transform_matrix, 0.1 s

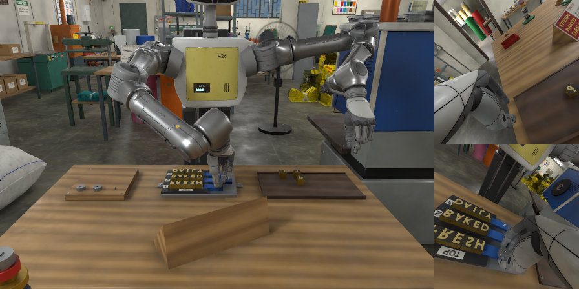R 602 -46 40, -1 0 -100, -91 42 1, 18, tips 16 34 134, 25 69 135, 7 67 135, -11 46 60. L 604 372 131, 0 -1 -100, -100 9 0, 14, tips 15 -29 134, 16 -73 136, 7 -47 80, -11 -43 71. Base. Camera 1478 -184 478, -93 14 -34, 15 99 0
right matrix: -0.419 -0.908 -0.010 0.602 -0.908 0.419 -0.002 -0.046 0.007 0.008 -1.000 0.040; gripper: 0.018; thumb: 0.016 0.034 0.134; index: 0.025 0.069 0.135; middle: 0.007 0.067 0.135; ring: -0.011 0.046 0.060
left matrix: -0.090 -0.996 0.003 0.604 -0.996 0.090 -0.006 0.372 0.006 -0.003 -1.000 0.131; gripper: 0.014; thumb: 0.015 -0.029 0.134; index: 0.016 -0.073 0.136; middle: 0.007 -0.047 0.080; ring: -0.011 -0.043 0.071
base: 0.000 0.000 0.000

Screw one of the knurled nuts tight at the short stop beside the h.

right matrix: -0.822 -0.569 -0.008 0.601 -0.569 0.822 0.010 -0.048 0.000 0.013 -1.000 0.040; gripper: 0.003; thumb: 0.017 0.052 0.128; index: 0.024 0.061 0.132; middle: 0.007 0.061 0.132
left matrix: -0.090 -0.996 0.003 0.604 -0.996 0.090 -0.004 0.372 0.004 -0.004 -1.000 0.132; index: 0.016 -0.072 0.136; ring: -0.011 -0.043 0.072
